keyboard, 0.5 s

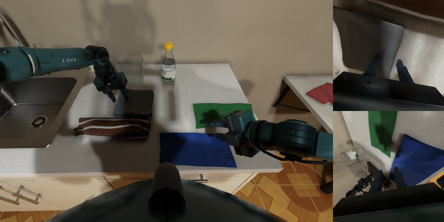R 156 408 288, -44 68 58, 33 73 -60, 30. L -200 471 496, 14 99 7, -99 14 2, 47. Base. Head 0 48. Camera 1407, 0 74 67, 100 0 0

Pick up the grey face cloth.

L> f10
